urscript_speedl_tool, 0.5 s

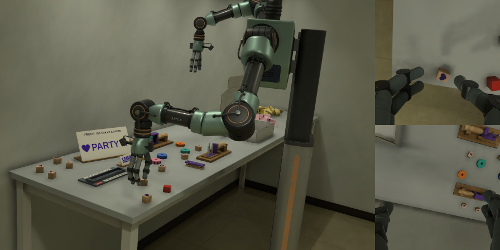R 63 188 2198, 0 100 0, -25 0 -97, 126, tips 0 -75 146, 12 74 147, -12 74 147. L -121 498 1317, 1 100 0, 40 0 92, 44, tips 0 33 146, 12 -28 147, -12 -28 147. Base. Camera 1346, 2 22 97, 100 -8 0

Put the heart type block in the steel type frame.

speedl(in_tool([0.000, 0.000, 0.001, 0.00, 0.00, 0.00]), a=5) # right
rq_move(0) # right
set_thumb([0.000, 0.000, 0.000]) # right
set_index([0.000, 0.000, 0.000]) # right
set_middle([0.000, 0.000, 0.000]) # right
speedl(in_tool([-0.037, 0.015, 0.018, 0.01, 0.01, 0.01]), a=5) # left
rq_move(178) # left
set_thumb([0.000, -0.006, -0.002]) # left
set_index([0.000, 0.000, -0.002]) # left
set_middle([0.000, 0.000, -0.002]) # left
set_base([0.000, 0.000, 0.000])
